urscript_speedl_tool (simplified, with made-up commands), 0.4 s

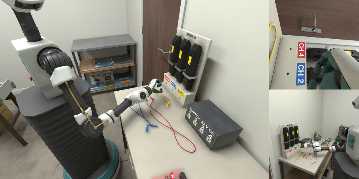R 176 542 753, 90 37 22, -5 -41 91, 7, tips 17 31 106, 18 63 108, 6 43 75, -10 40 66, -21 39 60. Base. Camera 660, -2 59 81, 100 3 0

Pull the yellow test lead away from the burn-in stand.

speedl(in_tool([0.013, -0.012, 0.017, 0.14, 0.13, 0.13]), a=5)
rq_move(237)
set_thumb([0.000, 0.000, 0.000])
set_index([0.000, 0.000, 0.000])
set_middle([0.000, 0.000, 0.000])
set_ring([0.000, 0.000, 0.000])
set_little([0.000, 0.000, 0.000])
set_base([0.000, 0.000, 0.000])
